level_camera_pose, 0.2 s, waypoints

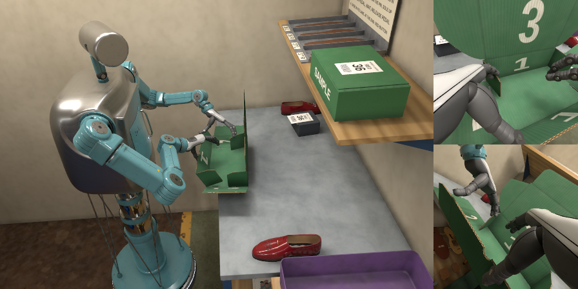R -124 956 1244, 41 88 23, 77 -47 42, 96, tips 15 -9 123, 21 104 125, 4 105 125. L -78 967 1365, -15 75 -64, -99 -10 11, 96, tips 15 36 106, 22 -128 109, 3 -131 108. Base. Camera 1901, -5 60 80, 100 8 0
R469739561541588523577453542096t500500500i500500500m500500500 L480742591485575436401490511096t500500500i500500500m500500500 B500500500

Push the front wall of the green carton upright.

R474737561540589523578454543096t500498499i500502499m500501500 L481743591483575436402487511096i491500498m504501501
